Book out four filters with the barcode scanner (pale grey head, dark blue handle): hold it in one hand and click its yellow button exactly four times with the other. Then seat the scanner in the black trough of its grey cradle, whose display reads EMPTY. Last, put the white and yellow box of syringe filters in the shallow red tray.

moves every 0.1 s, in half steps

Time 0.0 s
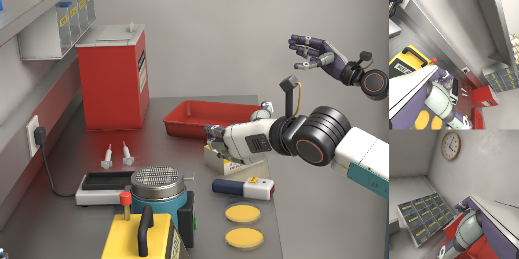C522 R564614665400491498501460592093t515490622i521603619m504605623r487605619l472601598e681629607 L516608529491505600592463510093t515510622i521397619m504395623r487394619l472398598e612621445

R498500501 L498500501
Lt507496501i500497499m500499500
Lt534477501i501491496m500490498r500496499
Lt556447489i503477487m500481494r498486493l497496497
L500500500t551422469i505471479m500465482r497476485l494491493
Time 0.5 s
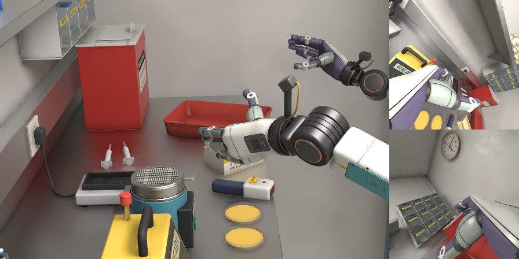C522 R563614665400491498502460591093t515490622i521603619m504605623r487605619l472601598e681629607 L515608529491505600592463510081t561477620i523381611m504381619r486385616l470396597e611621445

Lt516413455i504474479m501469481r496470477l491485487
Lt489435461i503485485r497478480l492485485
Lt481466479i501497497m500490491r498493493l495494493
Lt489490496i500502502r499498498l498498498
Lt493502506i501510509m500520514r500508507l499502502
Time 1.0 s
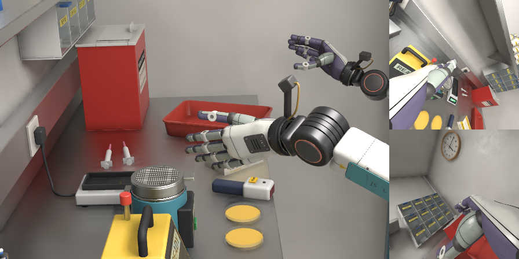C522 R563614665400491498501460591093t515490622i521603619m504605623r487605619l472601598e681629607 L515608529491505600592463510027t562400576i526364597m504353600r483362597l461382584e611621445

Lt489511514i502517514m500576521r503551523l502522515
Lt480517516i502522516m501609489r507597503l511562515
L502498499t475516512i502516511m501592458r508597472l518580490
Lt477508504m501546458r507562451l515565469
Lt486506500r503521468l512530468
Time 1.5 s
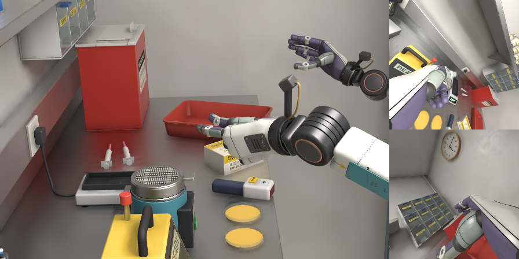C522 R563614665400491498501460591093t515490622i521603619m504605623r487605619l472601598e681629607 L515608529491505600592463510000t534412599i529386614m505469582r491472579l478468578e612621445

L500500500t492507496i500504502m500503491l506507484
Lm500501493r500501493l503502494
R493500495501498497500t500504500i500497501m500496500r500496500l500498501 L499498503498502501500t501502499r500500495l501501497
R481500490502494495500t500507500i500494502m500493500r500493500l500495503 L498496510495504503500t500502500
R460500481504490491500t500510500i500491503m500490500r500490500l500493504 L498492517490506507500r500501497l501500498
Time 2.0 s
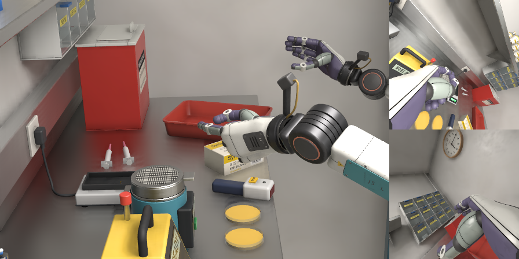C522 R560614663400494494497459591089t515495622i521599620m504600623r488600620l472598600e680629608 L515608530493507599593465509000t533421594i529390616m505471574r492473570l481472567e610620445

R440502473507484487500t500510500i500490503m500489500r500490500l500494503 L496488522487508509500r500501498l501500498
R427502465509478484500t500511500i500489502m500489500r500489500l501493503 L495486530483512511500l501500498
R419502455513474482500t500506500i500497500m500498500r500495500 L495484537480514513500l501500498
R417498447518472479500t501524498i499488501m500494500r500495500l500495502 L495480541477516517500
R418496440520470478500t500499500i500498500m500498500r500500499l500499500 L496478543474516519500
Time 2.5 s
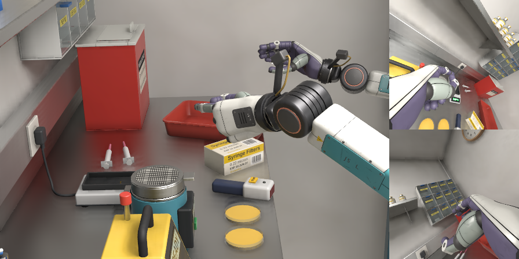C522 R545615654403507479478453586057t515515622i521585623m504589623r488588620l472589604e671633616 L514604539503525597598479502000t533422594i529390616m505471574r492474568l481472565e600618447

R501502502499500498500t500498500m500496500r500498500l500498501 L502504492506496494500
Rt500504499i500495500m500496499r500499500
Rt502529494i500483500m500491499
Rt504545485i499474498m500485498
R497502504
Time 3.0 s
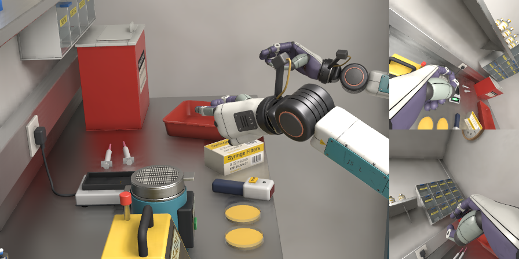C522 R544615654403507478478454586011t518544614i520565622m504576622r488587620l472588605e671633615 L514605537501520598597475504000t533422594i529390616m505471574r492474568l481472564e601618447

Rt498475505i500514500m500505501r500497500l500498501
Rt497459511i501524502m500513502r500499500l499500500
Rr500501500l500501500
Rr500501500
R495498498502500499500r500501500 L499500503498500501500
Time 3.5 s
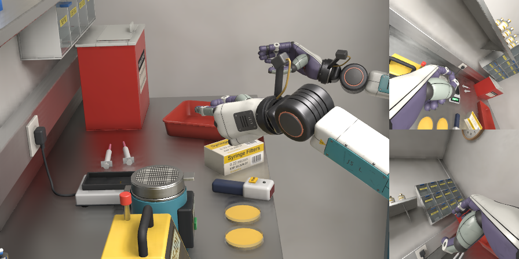C522 R544615654403507478478453586062t515509622i521586623m504586623r488587620l472588605e671633615 L514605537501520598597475504000t533422594i529390616m505471574r492474568l481472564e601618447

R482494492506500494500 L501496506495502503500
R461490482512498489500 L500492513492504506500
R437486472520496482500 L497490520487506509500
R421480463526494477500 L496488527482510512500
R414476453531490472500 L496482534477512517500
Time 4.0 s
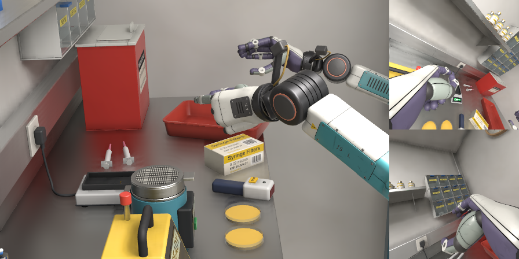C522 R529612647406526478466443575063t515509622i521586623m504586623r488587620l472588605e655640610 L514603542505533594599484501000t533422594i529390616m505471574r492474568l481472564e596617448

R412472443532484471500 L496480539475512520500
R418470433535476472500e419500561 L497476540473514521500
R432468423536468474500e438484597 L496476543471514522500
R448468416537462480500e447470608 L496476543471512522500
R466472416538458486500 L498476542471512522500
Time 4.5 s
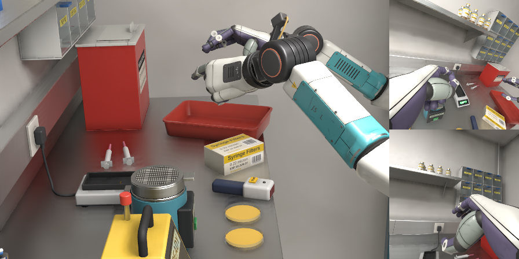C522 R510605626423555469437434540063t515509622i521586623m504586623r488587620l472588605e634639626 L513598554506558581599503490000t533422594i529390616m505471574r492474568l481472564e582612455

R483476421537454489500 L498476539469510523500
R496480429537454494500 L498476538470510525500
R510486442538454495500 L498476538470508525500
R520492453538454495500 L497476536470506525500
R525496466540456494500e485406599 L498474535470506525500
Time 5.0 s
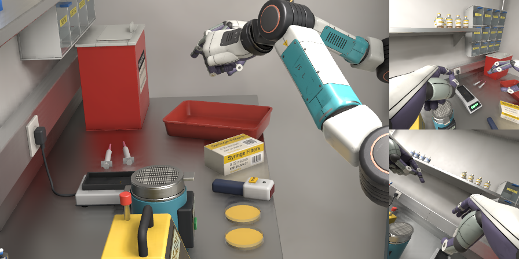C522 R512602610441573465427434484063t515509622i521586623m504586623r488587620l472588605e626620657 L511592563496579561595522478000t533422594i529390616m505471574r492474568l481472564e568604463

R530500479539456493500e486404585 L498476535470506525500
R533504489541456492500e489398576 L498476535471504527500
R534506500541458492500e488400563 L499474532471502527500
R535508506542460489500e486416546 L499474532471502527500
R536510512542460489500e484436529 L498476530473502526500
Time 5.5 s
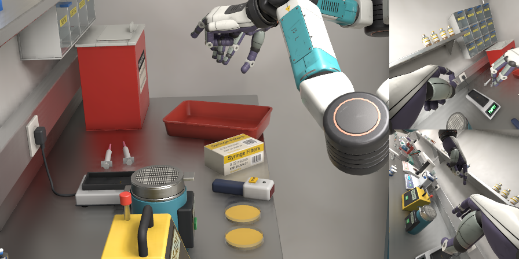C522 R521604609459589479439456434063t515509622i521586623m504586623r488587620l472588605e622595675 L510586572476589537587538467000t533422594i529390616m505471574r492474568l481472564e557595474

R536512517542460489500 L499480528477502524500
R535512518539462488500 L501482522480500522500
R530510518536466490500 L501484518483500518500
R525510516529472491500 L500486513487500514500
R517508511521480493500 L500492509490500510500
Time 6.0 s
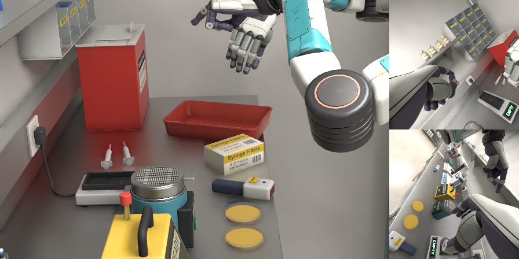C522 R529608615472596499462488408063t515509622i521586623m504586623r488587620l472588605e617586678 L509582576460589522579546460000t533422594i529390616m505471574r492474568l481472564e552589481

R510504506512488496500 L501496506494500506500
R505500502
L500498500
L500498500
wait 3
R500502500 L502504499
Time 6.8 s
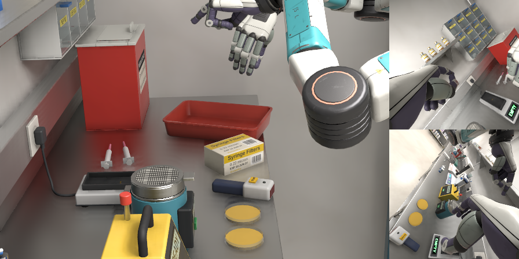C522 R530608615473596501465491407063t515509622i521586623m504586623r488587620l472588605e616585678 L509581577458589521578546459000t533422594i529390616m505471574r492474568l481472564e551588483

R500512500e497512499 L502512499e504526507
R502522499e497524499 L500520500e505544513
R502528499e497532499 L500528500e505552513
R500534500e497536499 L500534500e504554512
R500542500e497542499 L502544499e506560511
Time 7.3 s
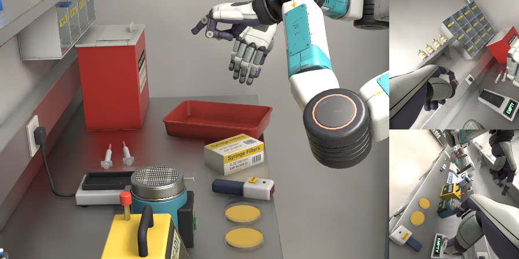C522 R530615615473596501465491407063t515509622i521586623m504586623r488587620l472588605e616592678 L509588577459589521578546459000t533422594i529390616m505471574r492474568l481472564e552599485

R500550500e500544500 L502550499e507566510
R502554499e502544499 L501554502e509566509
R502546499502500499500e500542500 L501546502e506558508
R502536499e498538501 L500536500e501548506
R500540500e500540500 L501540497e503550505
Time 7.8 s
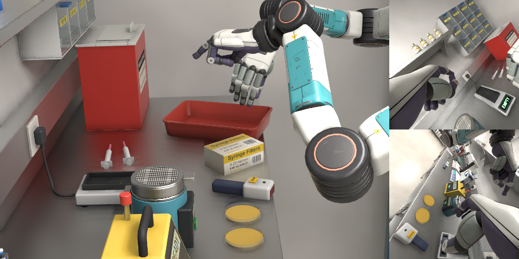C522 R530628615473596502465492407063t515509622i521586623m504586623r488587620l472588605e616604678 L509601577458589521578546459000t533422594i529390616m505471574r492474568l481472564e554615487

R500540500e501538502 L502540499e503550505
R500536500e501538502 L501536502e501546506
R502534499e500538500 L500534500e499544507
R502540499e501538502 L502538499e501548506
R500540500e501538502 L502540499e501548506
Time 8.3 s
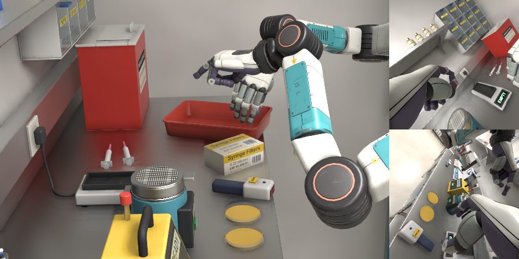C522 R530639615473596502465492407063t515509622i521586623m504586623r488587620l472588605e616615678 L509612577459589521578546459000t533422594i529390616m505471574r492474568l481472564e555629489

R500538500e498538501 L500538500e500546504
R500538500e500538500 L500540500e501548506
R502538499e501538502 L502540499e501548506
R502536499e501538502 L502536499e498546505
R500538500e499538503 L500538500e499546507
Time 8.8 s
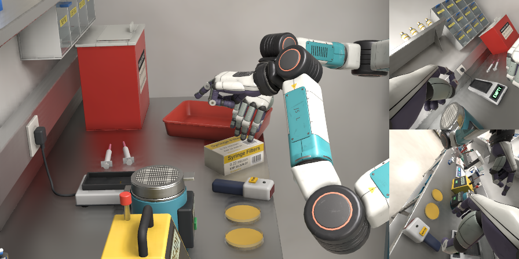C522 R530650615473596502465492407063t515509622i521586623m504586623r488587620l472588605e616625678 L509623577458589521578546459000t533422594i529390616m505471574r492474568l481472564e555642491

R500540500e501538502 L500540500e499550507
R500540500e501540502 L500540500e499550507
R500540500e499540503 L500538500e499548507
R502540499e501538502 L500540500e500550509
R502540499e501538502 L502542499e502552508
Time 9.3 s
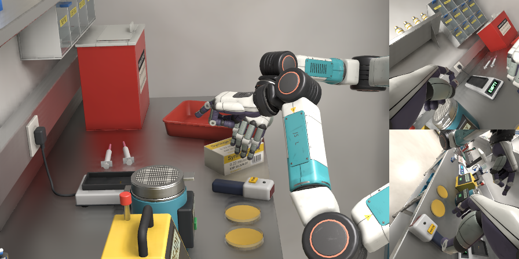C522 R530662615473596502465492407063t515509622i521586623m504586623r488587620l472588605e616636679 L508635577458589521578546459000t533422594i529390616m505471574r492474568l481472564e555656493

R500538500e499536503 L502540499e500550509
R500536500e499536503 L500536500e498548510
R500536500e499536503 L500536500e498548510
R502536499e499534503 L502534499e499548512
R502530499e499532503 L502530499e498546513
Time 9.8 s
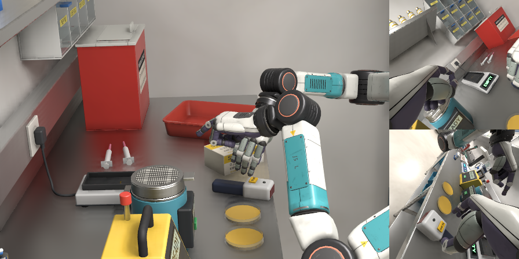C522 R530672615473596502465492407063t515509622i521586623m504586623r488587620l472588605e616646680 L508645577458589521578546459000t533422594i529390616m505471574r492474568l481472564e555669495

R500522500e497528504 L503522501e495538516
R500512500e499518503 L501512502e499528514
Le503514510
L502500499
hold
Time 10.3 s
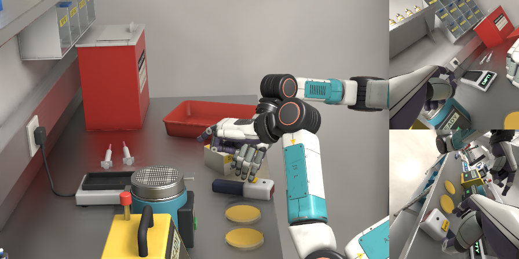C522 R530675615473596502465492407063t515509622i521586623m504586623r488587620l472588605e615650680 L509648577458589521578547459000t533422594i529390616m505471574r492474568l481472564e554675498

hold
hold
R500504500498500496500
R500506500498500492500
R500508500497500486500
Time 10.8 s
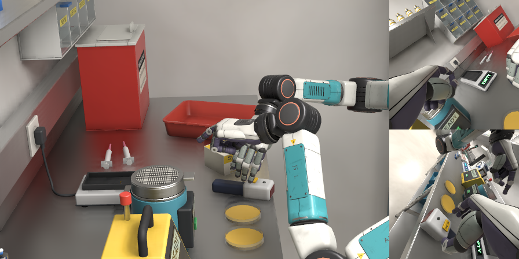C522 R530676615476597501465492407063t515509622i521586623m504586623r488587620l472588605e614651680 L509649577458589521578546459000t533422594i529390616m505471574r492474568l481472564e555675498

R498512501497500481500
R498522501498500483500
R497530499499500489500
R500530500 L502500499
R502524499499500498500
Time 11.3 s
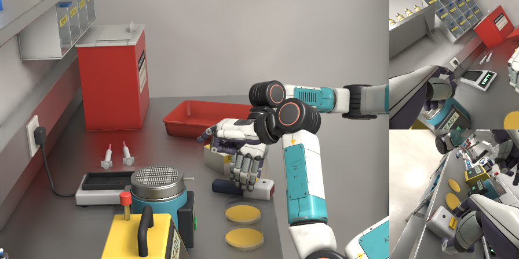C522 R530682615488599499464494407063t515509622i521586623m504586623r488587620l472588605e611655677 L509649577458589521578546459000t533422594i529390616m505471574r492474568l481472564e555675498

R502514499
R500506500
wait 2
Rt500502500i500501500m500498500r500499500l500499500
Rt500505500i500498500m500495500r500495500l500496501
Rt500505500l500497501
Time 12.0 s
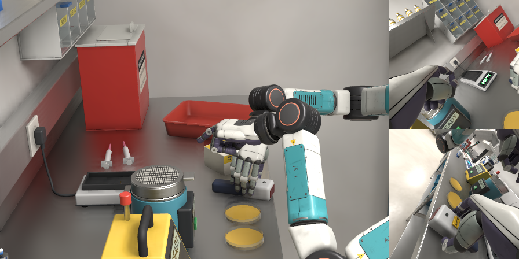C522 R530684615488599498464494407060t515510622i521586623m504585623r488586620l472587605e611656677 L509649577458589521578546459000t533422594i529390616m505471574r492474568l481472564e555676498

Rm500495500r500495500l500500501
Ri500497500m500494500r500495500l500499500
Rt500501500i500497500m500494500r500495500l500497501
Rt500502500m500499500r500495500
Rt500498500i500498500r500495500l500499500
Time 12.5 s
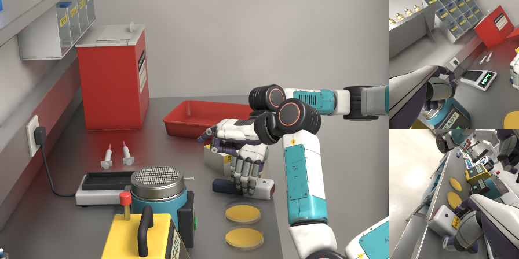C522 R530684615488599498464494407052t515513622i521582623m504579624r488578620l472583606e611656677 L509649577458589521578546459000t533422594i529390616m505471574r492474568l481472564e555676498

Ri500497500r500495500l500497501
Rr500495500l500496501
Rr500494500l500495501
Ri500498500r500494500l500495501
Ri500498500r500494500l500495501
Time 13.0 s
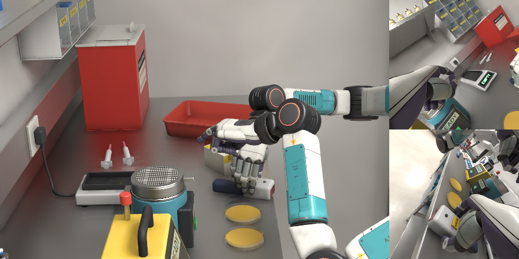C522 R530684615488599498464494407052t515512622i521579623m504579623r488569620l472578607e611656677 L509649577458589521578546459000t533422594i529390616m505471574r492474568l481472564e555676498

Ri500498500r500494500l500495501
Ri500497500r500494500l501495500
Ri500494500r500500499
Ri500493500r500501499l500496500
Rt500511499i500494499m500496499r500505499l500501500
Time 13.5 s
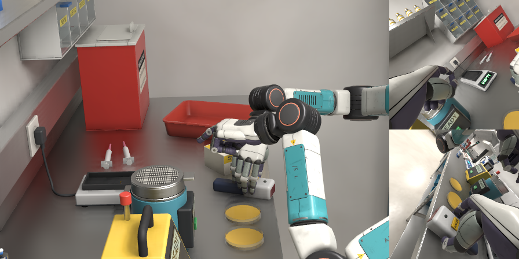C522 R530684615488599498464494407052t516511622i521575623m504579623r487566619l473571608e611656677 L509649577458589521578546459000t533422594i529390616m505471574r492474568l481472564e555676498

Rt502531493i499484497m500491498
Rt504547482i499475493m500486496
R502496499t506549479i499470492m500486496r500496499
R500488500t506549478i499466491m501483496r501494499
R500474500m501483495l500498500
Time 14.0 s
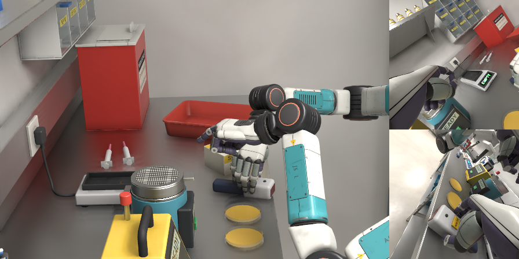C522 R530684615488599499464494407046t516516622i521576623m504577623r487567619l473572608e611656677 L509649577458589521578546459000t533422594i529390616m505471574r492474568l481472564e555676498

R500454500t505546480i500467491
R497434499t504543482i500469492m500485496r500498500
R482420501502506504500t504547479i499467491m500484496r500497500
R461416503502512508500t505549477i498466490m500483495
R436434503502518512500
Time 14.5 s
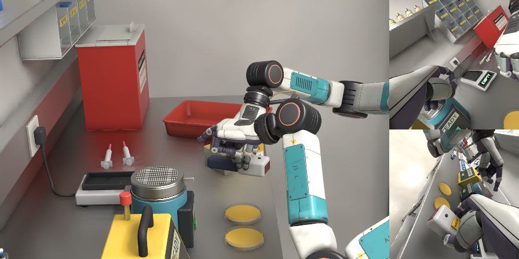C522 R525666616485599500460494409046t516515623i520576623m504576623r488566619l473570608e603652676 L509649577458589521578546459000t533422594i529390616m505471574r492474568l481472564e555676498

R416456504503524514500m501484495r500501500 L501500502
R405470505504528516500 L503500514e491490500
R405478505505528518500 L510502531e483476502
R414482505504524516500t504549477r500497499 L515504553e477464512
R428486505503520514500r500496499 L520506571501500502500e480470535
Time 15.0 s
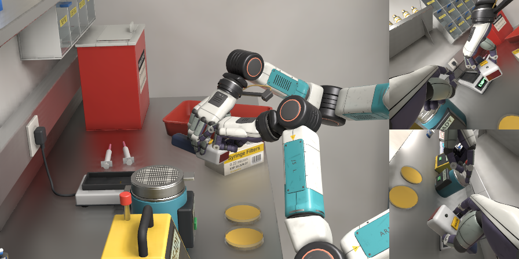C522 R501657618473596508440490420045t516515623i521576623m504576623r487567619l473570608e587654668 L510650584458589521578546459000t533422594i529390616m505471574r492474568l481472564e551671500

R447490503502516512500 L523506576e491484555
R467494502502510508500 L523508572e500492559
R484496500 L519504556
R497498499501502502500 L510502536
L504500516
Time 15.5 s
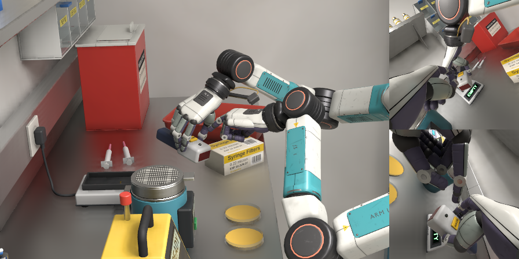C522 R492656618469594512434488426045t516515623i521576623m504576623r487566619l473570608e582654665 L515651601458588521578547459000t533422594i529390616m505471574r492474568l481472564e551668513

R502498499
L503500501
L502500499
L500500500
L493502504498500501500e494492497
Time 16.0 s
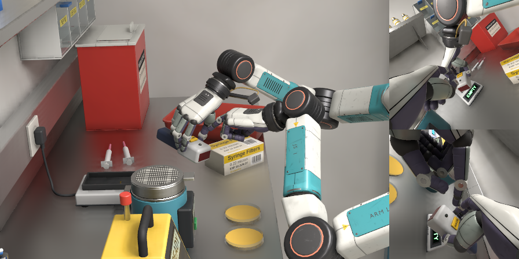C522 R492656618469594512434488426045t516515623i521576623m504576623r487566619l473570608e582654665 L515652602458588521578547459000t533422594i529390616m505471574r492474568l481472564e551668513

L483506511497502499500e488482495
L471512518497502499500e486476494
L464516522497502499500e489480501
L461518521e495488507
L465520519e494486501
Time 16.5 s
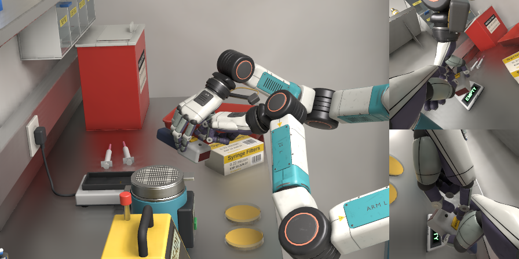C522 R492656618469594512434488426045t516515623i521576623m504576623r487566619l473570608e582654665 L506656607459589519578545457000t533422594i529390616m505471574r492474568l481472564e548663513

L475528513500500500500e492484493
L484534509e497498490
L491532505e503510494
Rt504549477r501499500 L494528501
L496520500
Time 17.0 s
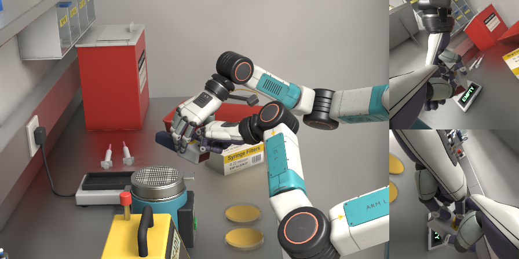C522 R492657619469594512434488426046t514515623i521576623m504577623r487566619l473570608e582655665 L503662609457588520577547457000t533422594i529387614m505471574r492474568l481472564e547663512

Li499503501
Li499504502
L496512497i499505502
L498510496i500505502
L501498497i500506503
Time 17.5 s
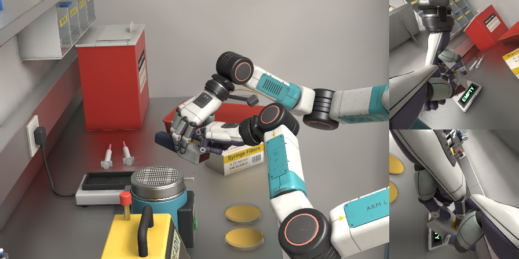C522 R492657618469594512434488426046t514515622i521576623m504577623r488566619l473570608e582655665 L503662609457588521577547457000t533422594i529387614m505471574r492474568l481472564e548663511

L504484495
Rt507549476m500482494r500499500 L510470493i500506503
L510468493i499506502
L503500501
L492536506i500498499
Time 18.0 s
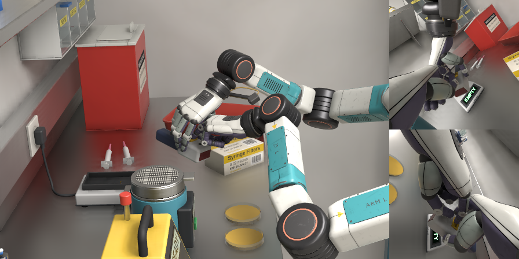C522 R492656618469594512434488426046t515516622i521576623m504577623r488566619l473570608e582654665 L504659608458589519578546457000t533422594i528393617m505471574r492474568l481472564e547661512

L488542507
Rt507549476r500501500 L490534503i501497499
L493526499
L496516497
Rr500498500 L500498496e494486501
